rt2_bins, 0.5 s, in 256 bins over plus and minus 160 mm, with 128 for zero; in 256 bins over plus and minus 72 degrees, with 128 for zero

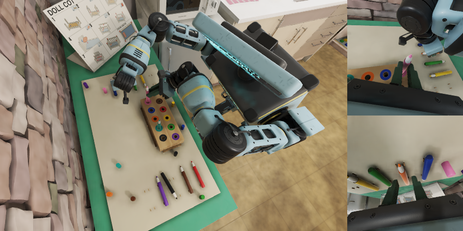R 607 -315 42, 0 -64 -77, 100 1 -1, 33. L 514 -148 128, 72 -27 -64, -34 -94 1, 13. Base. Camera 640 279 719, -27 -41 -87, -91 39 10

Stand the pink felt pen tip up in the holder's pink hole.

0 128 125 119 128 128 128 178 128 128 119 128 128 128 255 128 128 128
